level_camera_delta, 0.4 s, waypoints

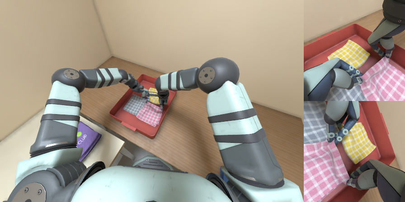R 66 585 350, -1 86 -51, 26 49 83, 0, tips 11 31 106, 15 43 105, 7 42 105, -8 36 47. L -35 584 404, 21 79 -58, -55 -40 -74, 0, tips 13 -31 105, 22 -40 105, 5 -41 104, -8 -36 47. Base. Head 5 55. Camera 637, 0 82 57, 100 0 0

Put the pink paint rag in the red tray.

R502513504t504525490i501489495m497491495r500500500 L502513504t502479490i493511495m499507496r500500500 B500500500
